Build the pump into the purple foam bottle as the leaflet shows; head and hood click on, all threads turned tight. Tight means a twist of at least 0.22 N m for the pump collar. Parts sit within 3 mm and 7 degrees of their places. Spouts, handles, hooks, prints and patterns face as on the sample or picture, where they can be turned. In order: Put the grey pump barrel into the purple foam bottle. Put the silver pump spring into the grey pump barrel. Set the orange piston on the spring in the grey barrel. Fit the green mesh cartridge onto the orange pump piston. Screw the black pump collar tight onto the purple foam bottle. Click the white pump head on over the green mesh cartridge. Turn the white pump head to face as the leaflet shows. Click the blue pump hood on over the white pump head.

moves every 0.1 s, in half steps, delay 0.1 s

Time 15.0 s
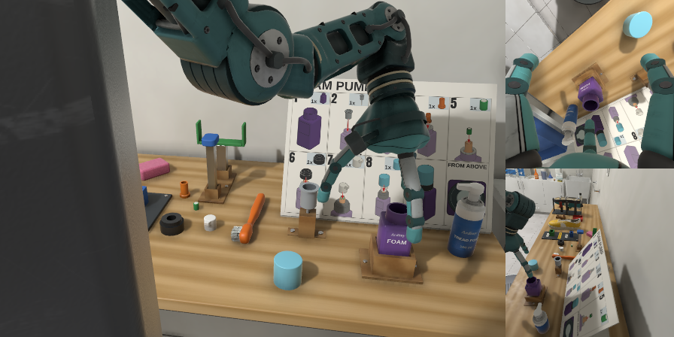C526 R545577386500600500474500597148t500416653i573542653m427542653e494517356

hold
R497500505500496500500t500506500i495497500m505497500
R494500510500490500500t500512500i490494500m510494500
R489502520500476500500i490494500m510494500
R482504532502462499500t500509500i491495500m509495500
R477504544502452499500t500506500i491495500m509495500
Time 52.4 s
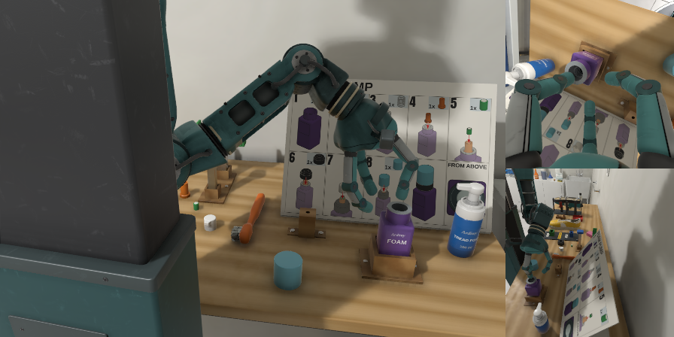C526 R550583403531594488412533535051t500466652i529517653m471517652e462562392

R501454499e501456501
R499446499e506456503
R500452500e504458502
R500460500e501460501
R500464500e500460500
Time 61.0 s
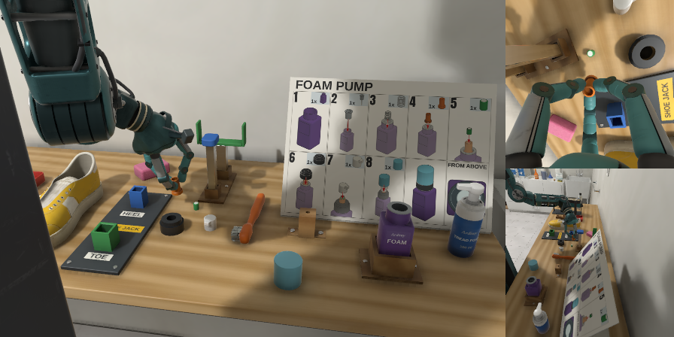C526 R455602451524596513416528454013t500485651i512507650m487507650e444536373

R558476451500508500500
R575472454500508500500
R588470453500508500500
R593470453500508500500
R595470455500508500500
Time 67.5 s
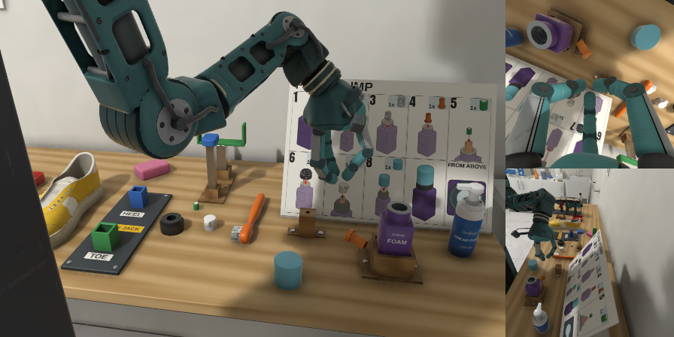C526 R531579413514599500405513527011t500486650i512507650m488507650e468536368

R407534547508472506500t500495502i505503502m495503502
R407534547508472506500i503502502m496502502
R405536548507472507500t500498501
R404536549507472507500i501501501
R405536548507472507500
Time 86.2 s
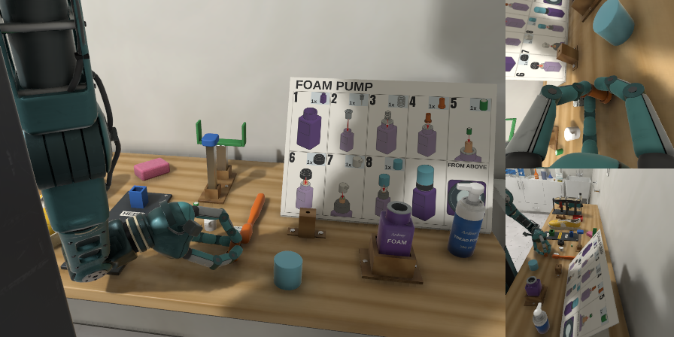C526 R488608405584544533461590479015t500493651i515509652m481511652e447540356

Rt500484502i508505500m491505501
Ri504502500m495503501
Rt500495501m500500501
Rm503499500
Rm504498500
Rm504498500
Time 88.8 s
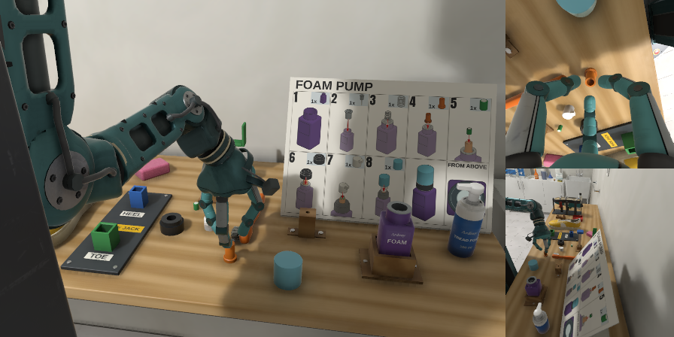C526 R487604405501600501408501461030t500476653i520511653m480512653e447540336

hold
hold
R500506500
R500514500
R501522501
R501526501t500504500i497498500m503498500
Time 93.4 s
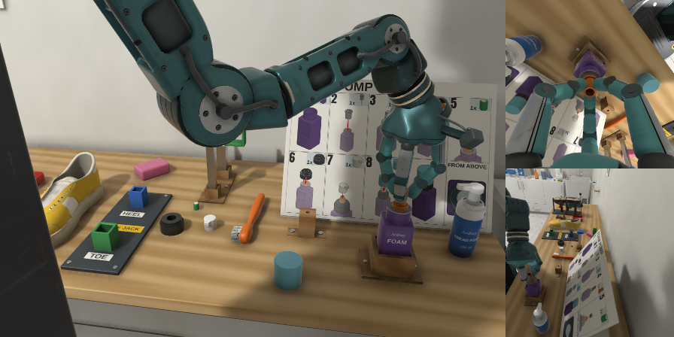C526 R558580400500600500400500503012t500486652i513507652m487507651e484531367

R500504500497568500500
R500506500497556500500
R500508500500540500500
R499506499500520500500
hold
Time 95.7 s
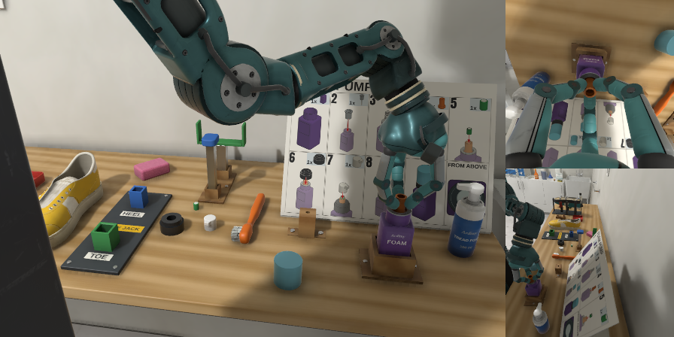C526 R558583400501600500417501556012t500486651i512507652m488507651e489528373

hold
hold
R500506500
R500504500
R500504500
R500502500
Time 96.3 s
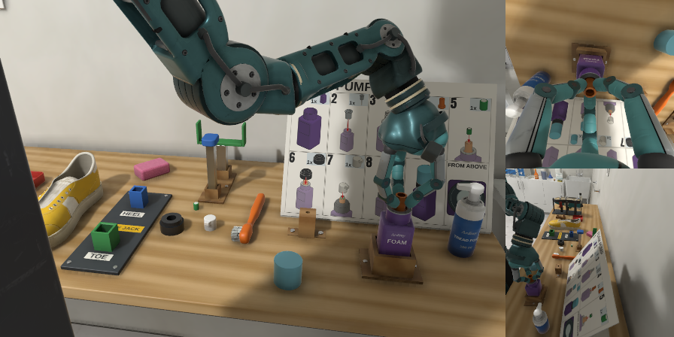C526 R558583400501600500417500556012t500486651i512507652m488507651e489528373

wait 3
R500502500
R500500500t500514492i481488487m518490488
Rt500505498i493496497m507496497
R500500500t500499500i501500500m499500500
Rt500499500
Rt500498500i501501500m499501500
Rt500498500i501501500m498501500
R500500500t500494500i505503500m495503500
Rt500494500i506504500m494503500
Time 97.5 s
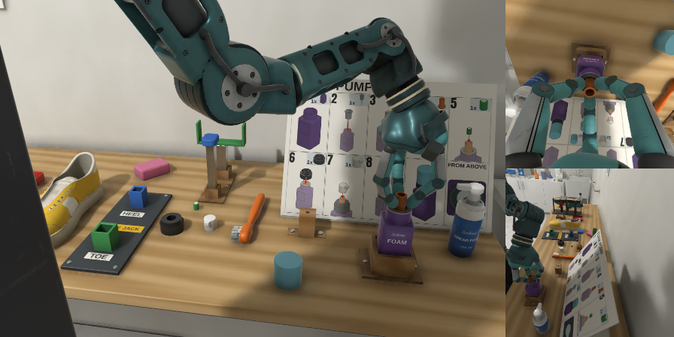C526 R558583400500600500417500556018t500483652i515509652m485509652e489528373

Rt500495500i505503500
hold
hold
hold
R500486500
R499474501t500502500i498499500m502499500
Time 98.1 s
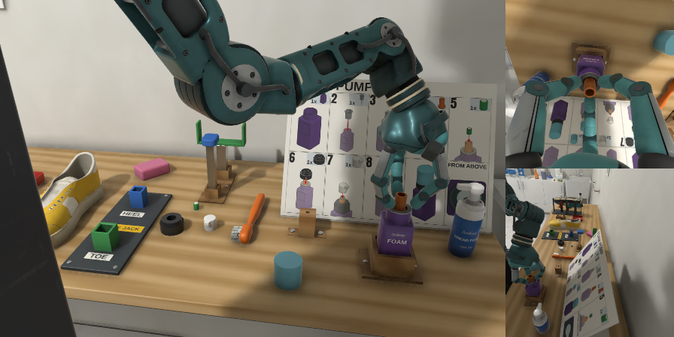C526 R558583400500600500417500556030t500477652i520512652m480512652e488528373

R490466504500498500500i497498499m503498499
R477464511500494500500t500508497i488493495m511493495
R450472525501484499500t500499500i499500500m500500501
R424484539504476499500t500507497i492495496m508495496
R407498547504472499500t500498502i504503503m496502503
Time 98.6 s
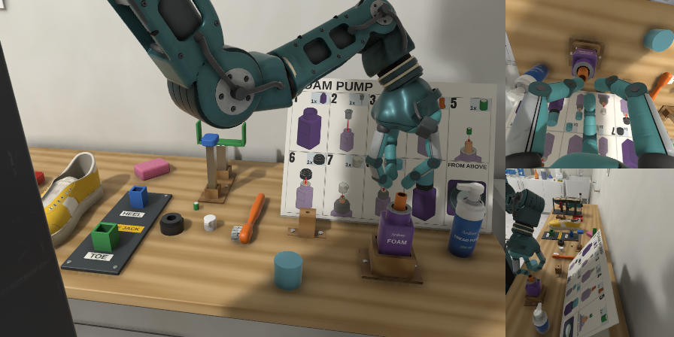C526 R553575402501600500414501551016t500482650i513508650m486508650e485530373

R401510549504472499500t500504499i495497498m505497498
R401522549504470499500t500509496i488493494m512493494
R404530547507470499500t500498502i504502502m497502502
R407534547507470499500t500495503
R407536547506470500500
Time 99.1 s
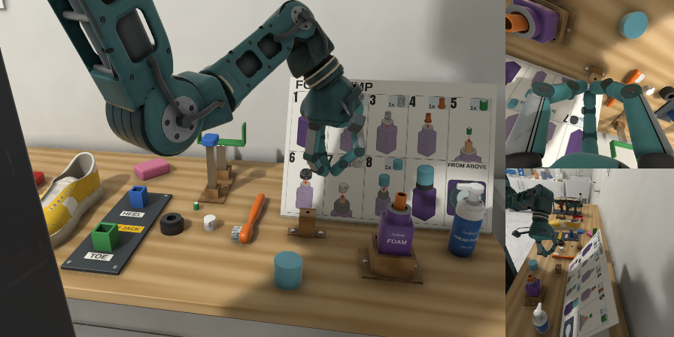C526 R527578415502600505404501527003t500488649i507504648m492504648e468536368

R407538547507470502500
R407540547507470502500
R407538550507470502500
R407538550506470500500
R408536548506472500500
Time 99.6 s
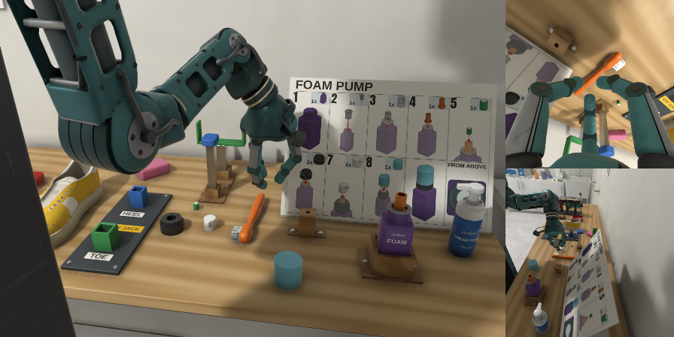C526 R502588428500599511400501499023t500480653i517510653m483510653e458539362

R408534548506472503500
R407534550506472503500
R408536548506472503500
R415536544504474502500
R428536537504478502500
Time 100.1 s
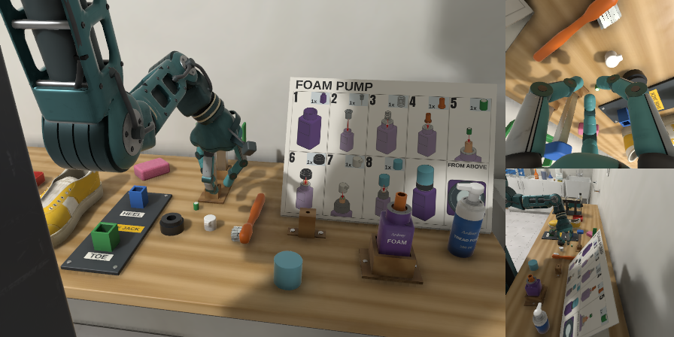C526 R477597441496599515404500473023t500480653i517510653m483510653e453539363

R453534525503486503500
R477528513501492501500
R493514507
R499504501501500501500
hold
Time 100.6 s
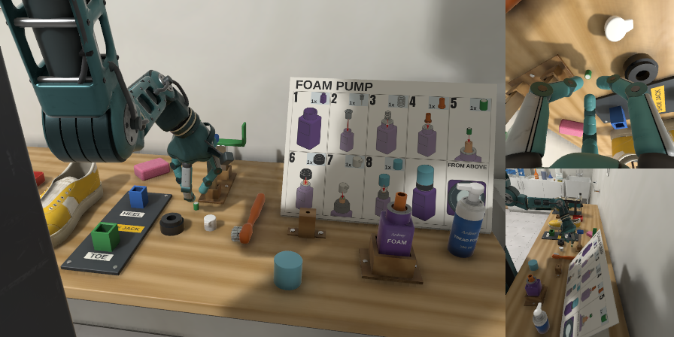C526 R466605448494599516408500461023t500480653i517510653m483510653e451538366

hold
R501508501
R503518506
R503530509
R503536509t500504500i497498500m503498500
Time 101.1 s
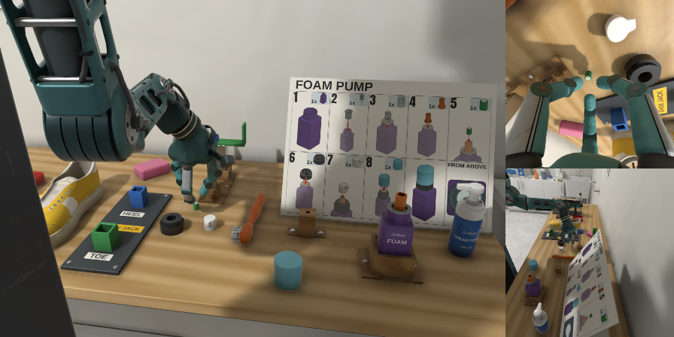C526 R466607448493598516408500462023t500480653i517510653m483510653e452538367

R503532506t500506500i495497500m505497500
R501522501
Rt500506500i495497500m505497500
R500502500i495497500m505497500
R500500500t500504498i495497497m505497497
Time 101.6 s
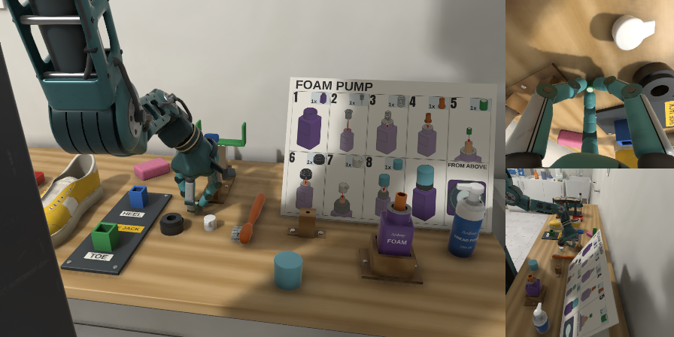C526 R466614449493598516408500462012t500486653i513507653m488507653e452538370

Rt500507496i492495495m509495495
Rt500509495i489494493m511494493
hold
R500498500
R500488500
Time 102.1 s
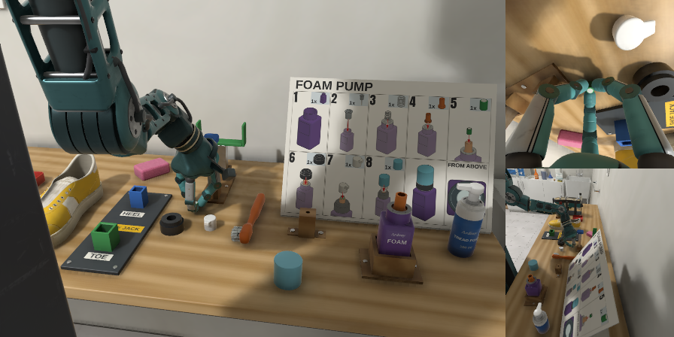C526 R466614449493598516408500462007t500489652i511506652m490506652e452538370

R501478499
R512470492
R526466484
R542468477500502500500
R555472471499504499500
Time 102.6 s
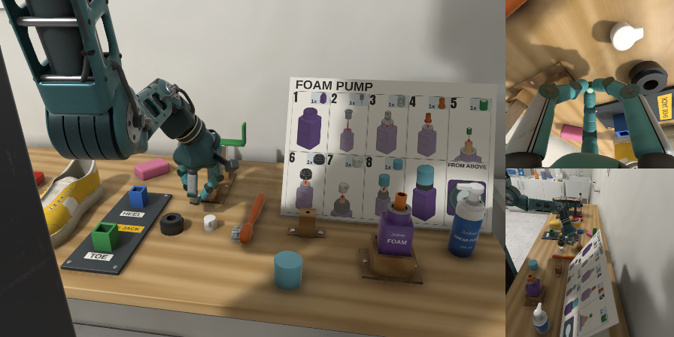C526 R469608448493598516408500462007t500489652i511506652m490506652e452538367

R566474465499504499500
R573472461500504500500
R581470457500506500500
R588468453497506500500
R591466453497506500500
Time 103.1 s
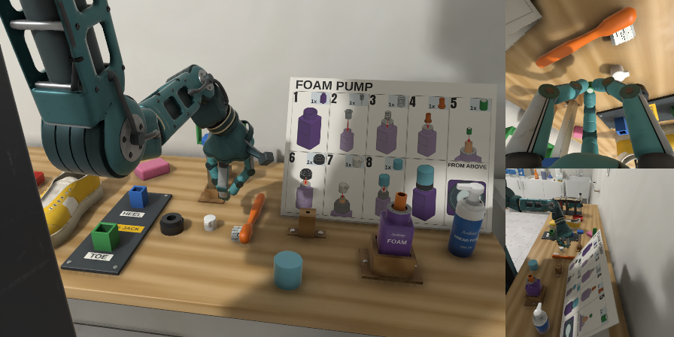C526 R487600438494599516406500465007t500489652i511506652m490506652e455540359

R592466452499506499500
R589466452499508499500
R589466452497508497500
R591464453497506497500
R591464453499506499500
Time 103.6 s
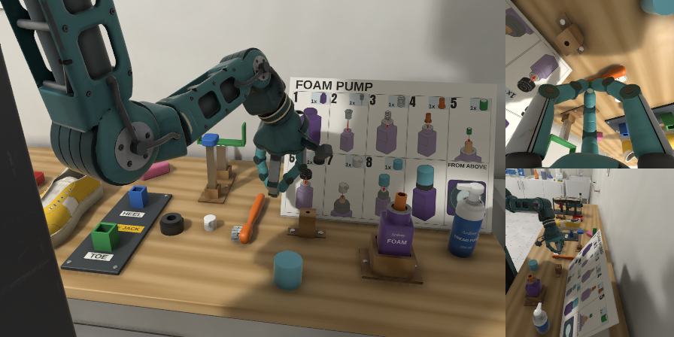C526 R511591425495599515404500471007t500489652i511506652m490506652e458540358

R589464452497508500500
R589464452497508500500
R589462455499506499500
R588462453499506499500
R588460453499506499500
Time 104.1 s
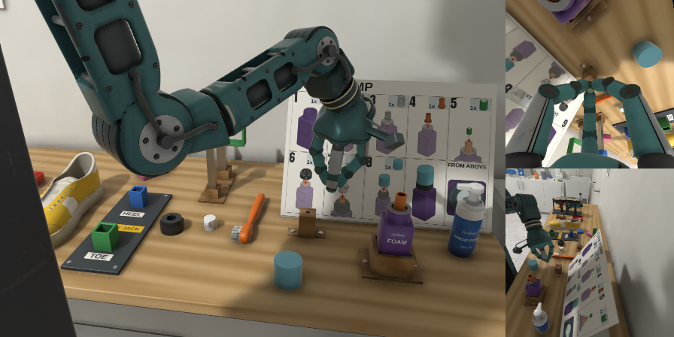C526 R535581412496599514403500477007t500489652i511506652m490506652e469538361

R585462453497506500500
R575472460497506500500
R560486468499504499500
R537502481
R516514491
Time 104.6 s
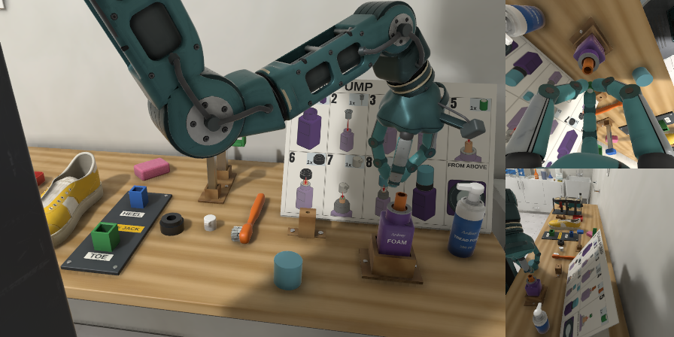C526 R556573401497599513402499482007t500489652i511506652m490506652e483533363

hold
R500504500
hold
R500500500
hold
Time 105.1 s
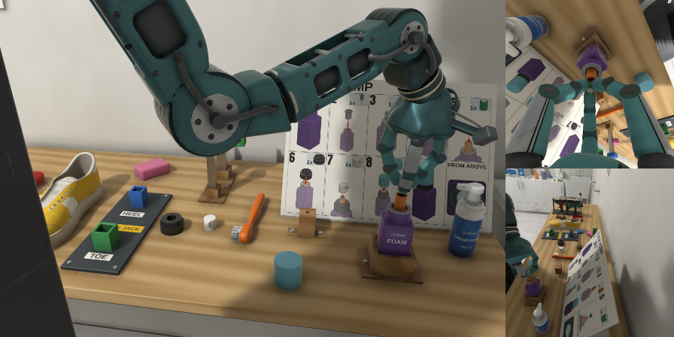C526 R558575400498599513402500482007t500489652i511506652m490506652e484533362

R500506500
R500512500500504500500
R500512500500514500500
R497508500500528500500
R497506500500548500500
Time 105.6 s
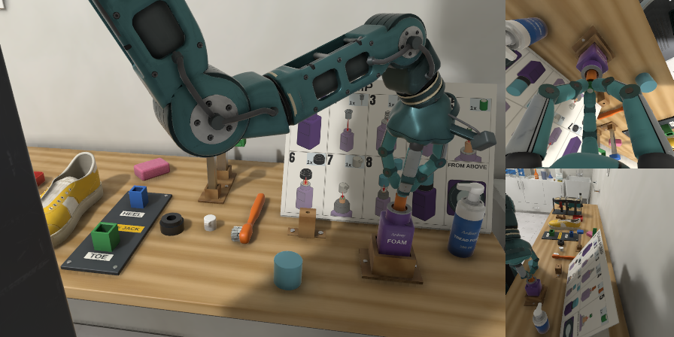C526 R558577399498599513401500487007t500489652i511506652m490506652e483533362

R497504500500564500500
R499502501499568499500
R499504501499568499500
R499506501500556500500
R500506500499540501500
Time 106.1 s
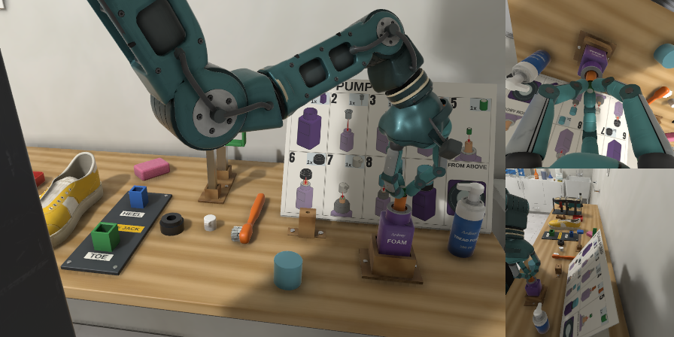C526 R558578399506599512408501540007t500489652i511506652m490506652e483532366

R500504500499520501500
hold
hold
R499502501t500505497i492495496m508496496
R499500501t500502499i497498499m503499499
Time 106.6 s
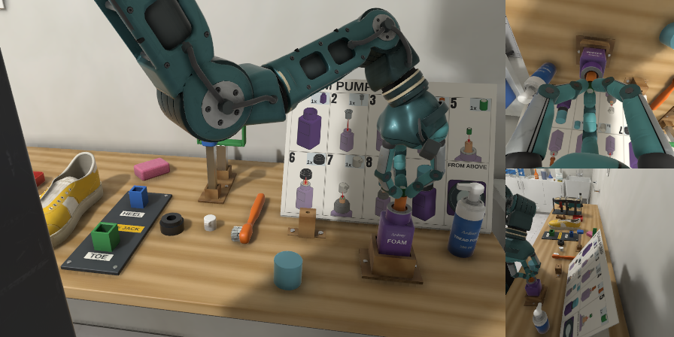C526 R558578399508599510417501556007t500489652i511506652m490506652e484531368

R500500500501500501500t500499500i501500500m499500500
Rt500499500i501501500m499501500
Rt500498500i502501500m498501500
Rt500498500i502501500m498501500
Rt500496500i503502500m497502500
hold
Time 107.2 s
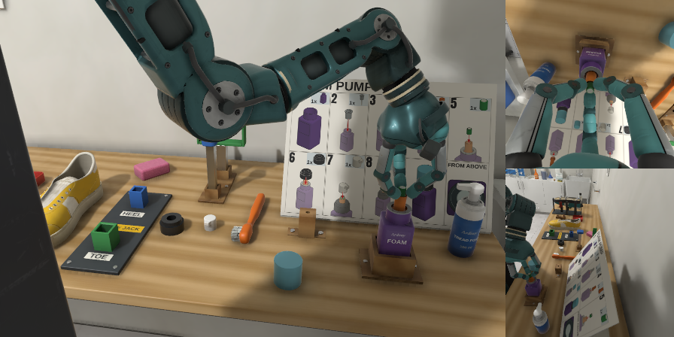C526 R558578399507599510417500556013t500486652i513508652m487507652e484531368

Rt500497500
hold
Rt500499500m499501500
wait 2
R500496500
R500490500
R500486500
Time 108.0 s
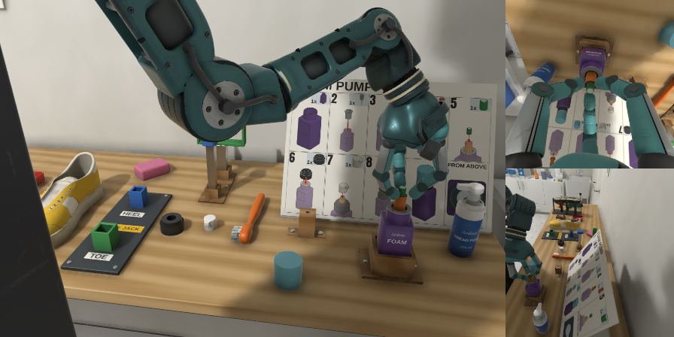C526 R558578399507599510417500556020t500482652i516509652m484509652e484531368

R499484501499500501500
R501486504488500508500
R503490506480500514500
R503494506483500511500
hold
